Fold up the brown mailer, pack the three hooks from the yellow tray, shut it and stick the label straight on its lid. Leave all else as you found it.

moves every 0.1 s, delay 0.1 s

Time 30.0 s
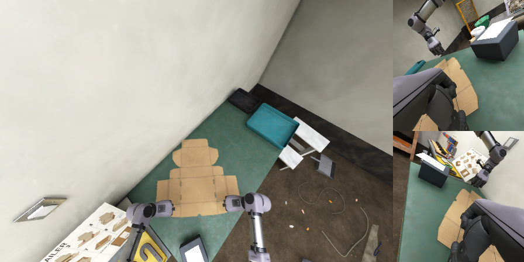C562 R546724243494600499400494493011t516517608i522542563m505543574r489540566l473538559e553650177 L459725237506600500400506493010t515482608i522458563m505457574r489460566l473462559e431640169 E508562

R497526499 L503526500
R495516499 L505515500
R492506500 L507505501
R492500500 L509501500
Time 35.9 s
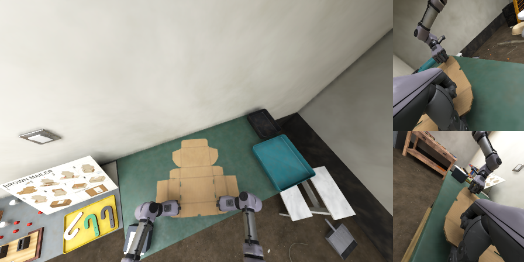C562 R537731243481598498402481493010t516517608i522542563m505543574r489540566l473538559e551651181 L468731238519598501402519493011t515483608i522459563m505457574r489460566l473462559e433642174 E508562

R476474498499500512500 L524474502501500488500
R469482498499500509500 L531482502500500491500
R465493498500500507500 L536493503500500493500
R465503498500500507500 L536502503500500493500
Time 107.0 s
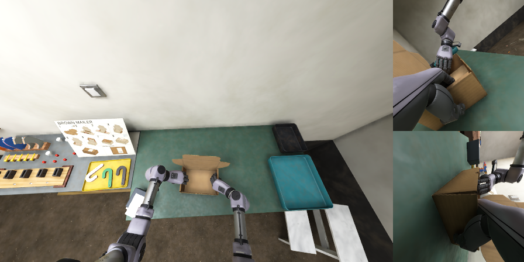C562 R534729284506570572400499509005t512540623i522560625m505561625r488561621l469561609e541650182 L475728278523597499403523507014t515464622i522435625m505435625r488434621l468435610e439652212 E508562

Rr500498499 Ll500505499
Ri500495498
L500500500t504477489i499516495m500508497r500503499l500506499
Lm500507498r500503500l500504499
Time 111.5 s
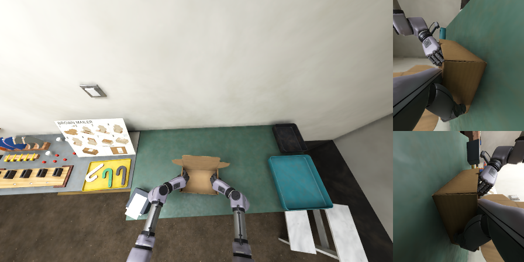C562 R534729284506570572400499509005t512540623i522560624m505561625r488562621l469561609e540650182 L475727288506570571400501507014t515465624i522436625m505436625r488440622l469439610e444649189 E508562

Ll501506500
Lt500496498i500503499m500501499r500501499l500499500
L500500500t502483493i499510497m500505498r500503499
Lt504472486i499516495m500508497r500504499
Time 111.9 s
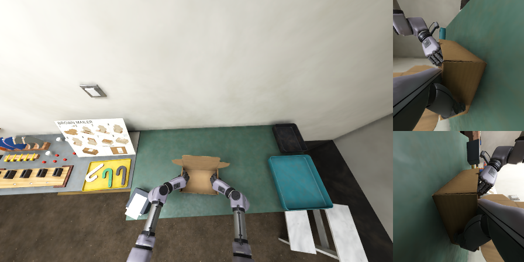C562 R534729284506570572400499509005t512540623i522560624m505561625r488562621l469561609e540650182 L475727288506570571400501508011t515462625i522436625m505436625r488440622l470442610e444649189 E508562

Lt504469484i499515494m500508497r500505498
Ll500503499
Lm500506498l500504499
hold
L501501500
L501505499
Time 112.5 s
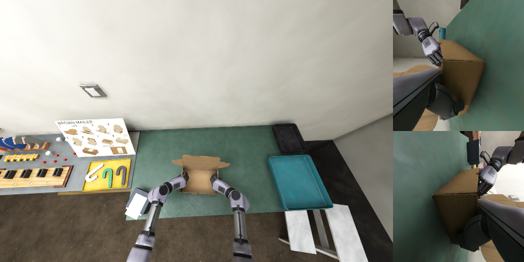C562 R534729284506570572400499509005t512540623i522560624m505561625r488562621l469561609e541650182 L475727288506570571400501508004t514460623i522441624m505440624r488440621l469441609e444649189 E508562

L500509499
Rt504516494i500496499r500499500 L500513499
L500516499
L500516499500500500500
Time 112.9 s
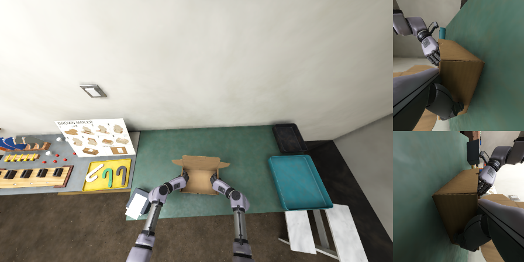C562 R534729284506570572400499509005t512540623i522560624m505561625r488562621l469561609e541650182 L475729288506570572400501507004t512459623i522441624m505440624r488440621l469441609e444649190 E508562

hold
hold
hold
L500507498
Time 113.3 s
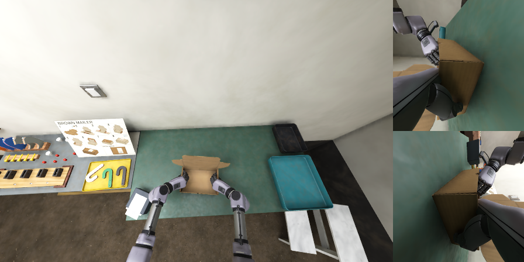C562 R534729284506570572400499509005t512541623i522560625m505561625r488562621l469561609e541650182 L475729288506570571400502506004t511459623i522441624m505440624r488440621l469440609e444649190 E508562

R500500499500500500500 L500500499500500500500
hold
hold
hold
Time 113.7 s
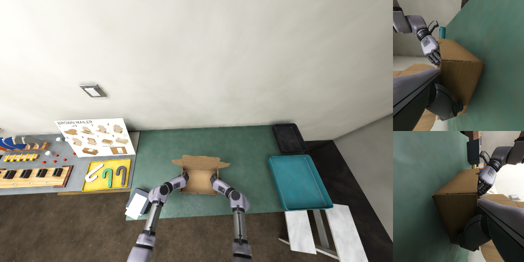C562 R534728283506570571400499509005t513541623i522560625m505561625r488562621l469562609e540650182 L475728288505571570400501506004t512459623i522441624m505440624r488440622l469440609e445649190 E508562

hold
Rt502511496i500496499m500497499l501500500 Lt505479491i499510497m500504498r500503499l500502500
R500499500t501503499i500499500m500499500r500499500 L500501500t501494498i500503499m500501499r500501500l500501500
Rt500499500i500501500m500501500r500501500 L500500500t500501500i500499500m500499500r500499500l500499500
R500499500l500501500
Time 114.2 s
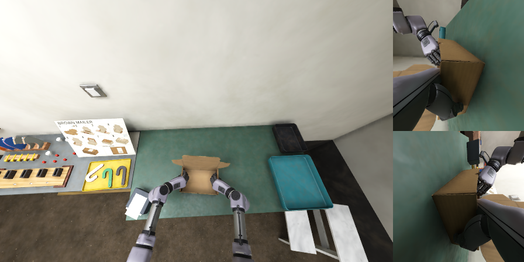C562 R534728283506570571400499509007t513539623i522561625m505562625r488562622l469562609e540650182 L475728288506571571400501506006t511461623i522440624m505439624r488439622l469440610e445649190 E508562

R501499500i500501500m500501500r500502500 L500499500i500499500m500499500r500499500l500499500
R500496499499499501500t500499500i500501500m500501500l500502500 L500496499499500499500t500500499i500499500m500499500r500499500l500499500
R500483496494497503500t500497500i500503500m500504500r500504500l499504500 L499484495494503498500t500503500i500497500m500497500r500497500l499497500
R500469492488494506500t501488500i501507500m500507500r499507500l499507500 L498470491489505496500t501511500i501491500m500493500r499493500l499493500
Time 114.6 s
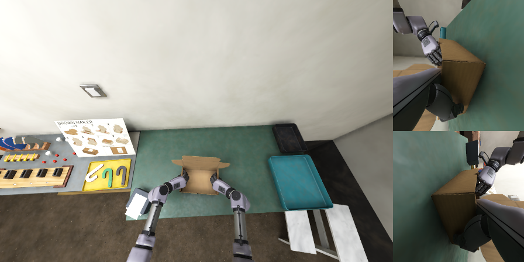C562 R533725283503572569400497508011t512537623i522563625m505564625r488564622l468564609e540650181 L475726287508573568400503508010t511463623i522438624m505438624r488438622l469438610e444649189 E508562

R503462489485493508500t502483500i501511500m500510500r499509500l498508500 L494462488485506495500t503517501i501487501m500489501r499491500l498490500
R508462486483492509500t502484501i501513500m500511500r499511500l498510500 L490462486482506494500t503517501i501486501m500488501r499490500l498489500
R518461480480492511500i501508500m500507500r499507500 L479461482479507492500t502511501r499492500l498492500
R525465478479493512500i500503500m500503500r500502500 L471465481478506490500i500497500m500497500
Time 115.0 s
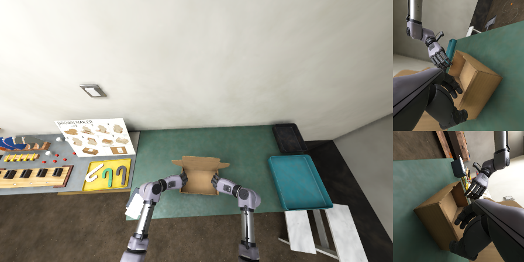C562 R536710276487586550401486499041t514520624i523576625m505576625r487576622l466575610e548650180 L471710280519586548402514514041t514480624i523423625m505425625r487426622l466426610e435648187 E508562

R520477484485496509500i500499500 L477477486484504493500
R509491493t500499500m500499500r500499500 L490491494493502497500i500502500
hold
hold
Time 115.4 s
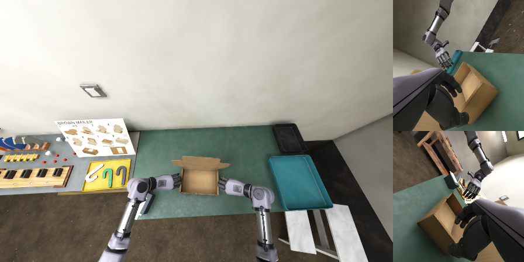C562 R541704271479590538403478498042t514519624i523575625m505576625r487575622l466576609e559650180 L465705276526590535404522515043t514482624i523424625m505424625r487424622l466424610e423647188 E508562

L500501500
hold
R500500500
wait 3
R500500501
hold
hold
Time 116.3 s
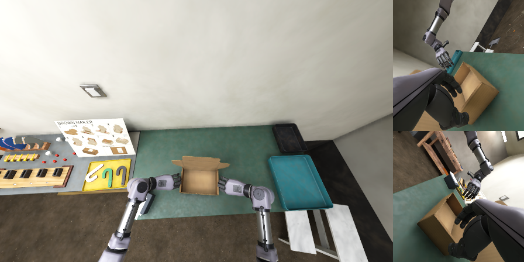C562 R541704271479590538403478498042t514519624i523575625m505575625r487575622l466576609e559650180 L465705276526590535404522515043t514482624i523424625m505424625r487424622l466424610e423647188 E508562

R500501500
hold
hold
Lt501501500i500499500
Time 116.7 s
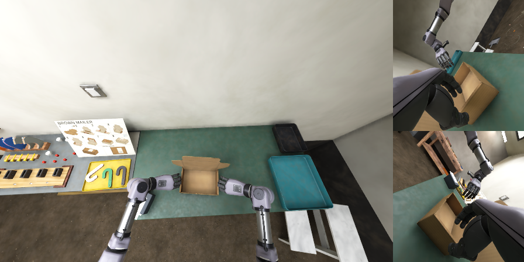C562 R541705271479590538403478498042t514519624i523575625m505575625r487575622l466576609e559650180 L465705276526590535404522515043t515482624i523424625m505424625r487424622l466424610e423647188 E508562

Lt500507501i501491502m500495501r500506498l500501499
Lt500518502i502481502m500485502r502520487l503515496
Lt500524500i502478500m500476501r502535464l506532482
Lt501523497i502480497m500475499r502528455l507536461
Li501488497r500514460l504522459
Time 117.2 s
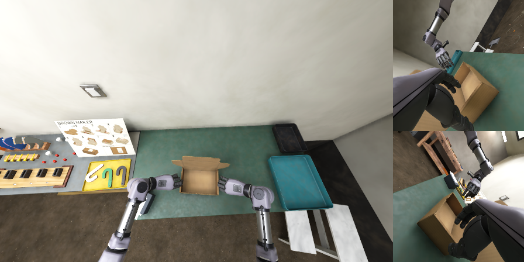C562 R541705271479590538403478498042t514519624i523575625m505575625r487575622l466576609e559650180 L465705276526590535404522515083t515502626i525404627m505406627r489454598l471449599e423647188 E508562

Lt500507498r500502482l501507472
Lr500501493l500500488
Lr500500496l500500495
Ll500499496
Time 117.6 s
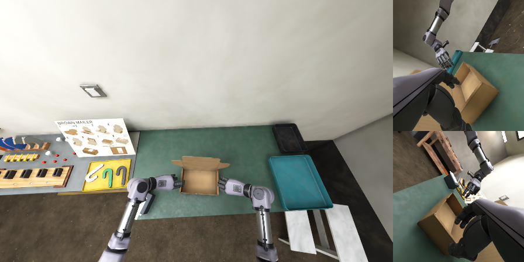C562 R541705271479590538403478498042t514519624i523575625m505575625r487575622l466576609e559650180 L465705276526590535404522515096t515512623i526395624m505394625r489461569l473463563e423647188 E508562

hold
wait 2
Rt500496501i500505502m500503501r500498499
Rt500486502i501515503m500511502r501484492l501494499
Rt500476500i502521501m500521501r502468474l505474489
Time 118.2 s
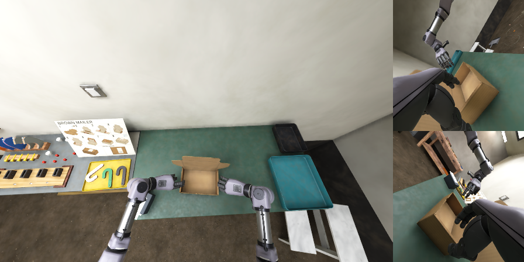C562 R541705271479590538403478498052t514514625i524582627m505579626r487571620l466575609e559650180 L465705276526590535404522515096t515512623i526395624m505394625r489460566l473462559e423647188 E508562

Rt501475498i502520498m500526499r502468456l508461468
Rt501482497i502516497m500521498r501482455l505471458
Rr500495474l502488466
Rr500501489l500500482
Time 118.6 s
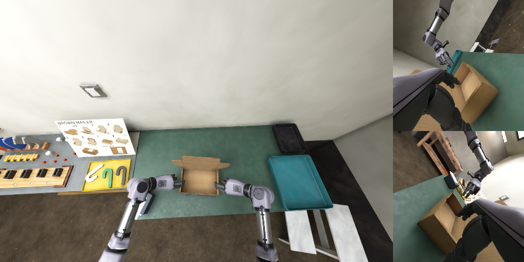C562 R541705271479590538403478498096t515490624i526603625m505604625r489540573l473537573e559650180 L465705276526590535404522515096t515512623i526395624m505394625r489460566l473462559e423647188 E508562

Rm500501500r500500496l500499494
Rl500500495
hold
hold
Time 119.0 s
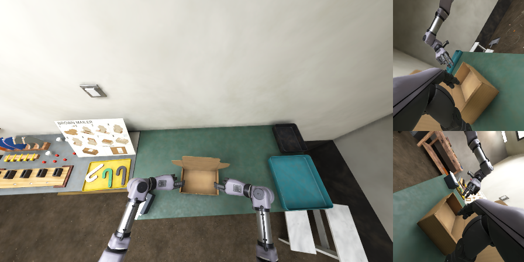C562 R541705271479590538403478498096t515488623i526605624m505607625r489540567l473537561e559650180 L465705276526590535404522515096t515512623i526395624m505394625r489460566l473462559e423647188 E508562

hold
B498500498
B491502494
B480505486
B468507479
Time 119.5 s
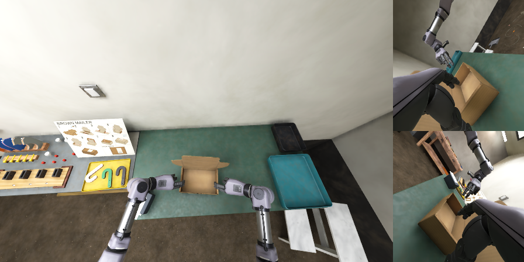C562 R541705272479590538403478498096t515488623i526605624m505607625r489540567l473538559e559650181 L466705276526590535404522515096t515512623i526395624m505394625r489460566l473462559e423647189 E508562

B458509472
B450512466
B443514460
B437516456
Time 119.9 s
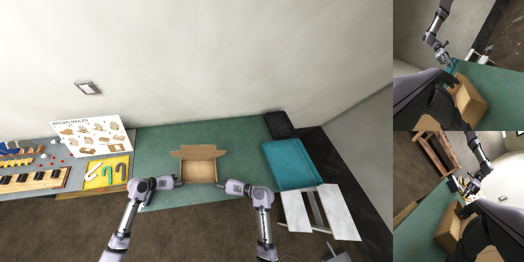C562 R541705271479590538403478498096t515488623i526605624m505607625r489540567l473538559e560650184 L466705276526590535404522515096t515512623i526395624m505394625r489460566l473462559e424647190 E508562

B433517454
B430518452
B430518451
B431517452
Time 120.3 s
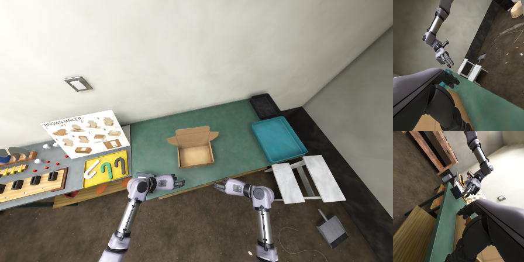C562 R541705271479590538403478498096t515488623i526605624m505607625r489540567l473538559e561650185 L465705276526590535404522515096t515512623i526395624m505394625r489460566l473462559e424647191 E508562

B436516456
B441514459
B448513464
B455511469
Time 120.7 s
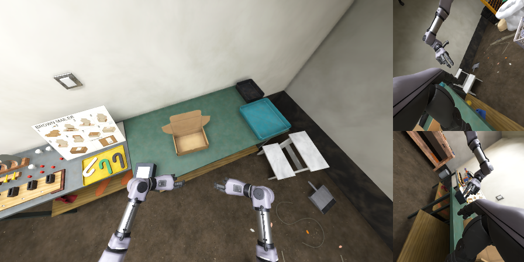C562 R541705271479590538403478498096t515488623i526605624m505607625r489540567l473538559e560650184 L465705276526590535404522515096t515512623i526395624m505394625r489460566l473462559e424647190 E508562

B464508475
B475505482
B485503490
hold
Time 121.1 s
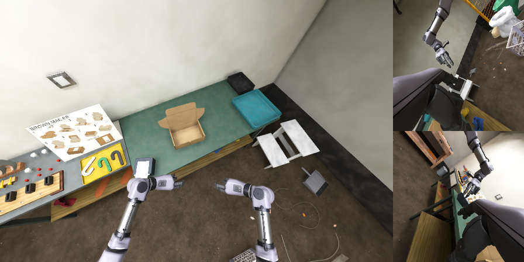C562 R541705271479590538403478498096t515488623i526605624m505607625r489540566l473538559e559650181 L465705276526590535404522515096t515512623i526395624m505394625r489460566l473462559e423647189 E508562

hold
hold
hold
hold
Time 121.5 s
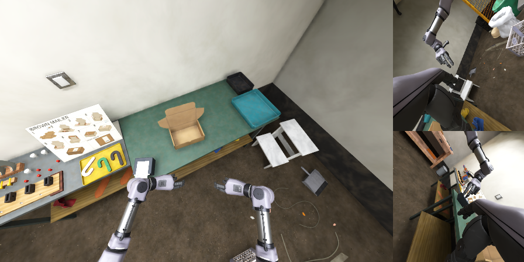C562 R541705271479590538403478498096t515488623i526605624m505607625r489540567l473538559e559650180 L465705276526590535404522515096t515512623i526395624m505394625r489460566l473462559e423647188 E508562

hold
hold
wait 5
R501497500500502501500t500503501i500498501 L496499501500499500500t500497501i500501501
R509485502497511503500t500509501i499493501m500496500 L476494507498496500500t500491502i499508501m500504500
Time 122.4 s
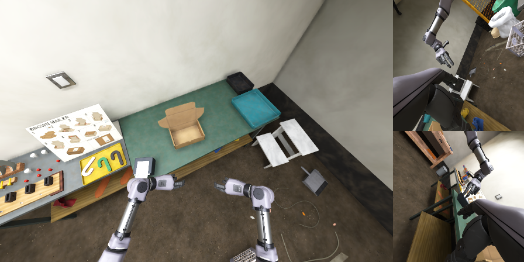C562 R541705271479590538403478498096t515488623i526605624m505607625r489540567l473538559e559650180 L465705276526590535404522515096t515512623i526395624m505394625r489460566l473462559e423647188 E508562

R518471503494521506500t500512501i499490501m500492500 L453489513496492501500t500488501i499511501m500507500
R521462505493527509500t500512500i499489500m500490500 L439486516495490501500t500487501i499512501m500510500
R522462504493528509500t500511500i499490500m500489500 L439486516495490500500t500489500i499510500m500511500
R523462504493528509500t500511500i499490500m500489500 L440486517495490500500t500490500i499510500m500511500
